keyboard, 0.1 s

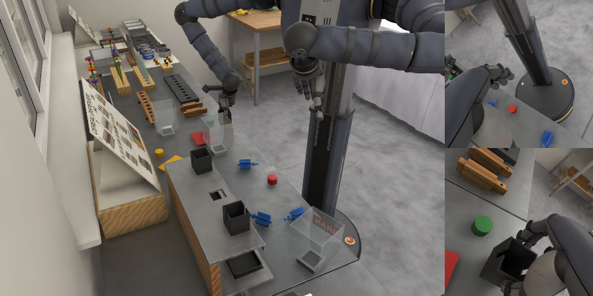R -24 740 1376, 0 100 0, -18 0 98, 47, tips 15 16 124, 23 78 125, 6 78 125, -10 40 63, -21 39 57. L 227 414 782, 21 97 -14, -20 -9 -98, 96, tips 15 24 117, 21 -117 117, 4 -118 119, -12 -118 115, -28 -115 94. Base. Camera 819, -3 56 83, 100 5 0

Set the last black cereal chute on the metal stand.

R> d1 r9 s1 e1 x15 thumb 0 1 0 index 0 -1 0 middle 0 -1 0 little 0 1 -1
